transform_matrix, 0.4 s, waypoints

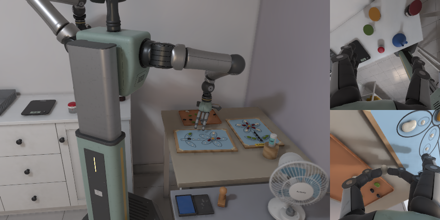R 439 -349 37, -8 0 -100, -100 2 8, 10, tips 0 -15 128, 23 86 141, 0 12 131, -23 89 139. L 341 443 427, 0 0 -100, 0 -100 0, 126, tips 0 76 145, 23 -74 147, 0 -74 147, -23 -74 147. Base. Camera -990 -733 839, 82 37 -44, 42 -91 1
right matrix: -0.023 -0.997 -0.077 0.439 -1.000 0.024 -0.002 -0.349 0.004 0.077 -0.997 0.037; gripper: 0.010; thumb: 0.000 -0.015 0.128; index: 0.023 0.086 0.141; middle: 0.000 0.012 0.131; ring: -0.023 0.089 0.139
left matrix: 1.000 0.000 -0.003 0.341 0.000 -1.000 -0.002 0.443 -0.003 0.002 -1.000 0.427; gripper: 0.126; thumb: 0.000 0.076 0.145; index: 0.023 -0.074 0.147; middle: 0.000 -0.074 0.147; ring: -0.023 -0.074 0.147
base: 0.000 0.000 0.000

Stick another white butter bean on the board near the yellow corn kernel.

right matrix: -0.107 -0.990 -0.091 0.356 -0.994 0.106 0.007 -0.371 0.003 0.091 -0.996 0.031; gripper: 0.000; thumb: 0.000 -0.013 0.128; index: 0.023 0.083 0.143; middle: 0.000 0.007 0.129; ring: -0.023 0.082 0.143
left matrix: 1.000 0.000 -0.002 0.341 0.000 -1.000 -0.002 0.443 -0.002 0.002 -1.000 0.427
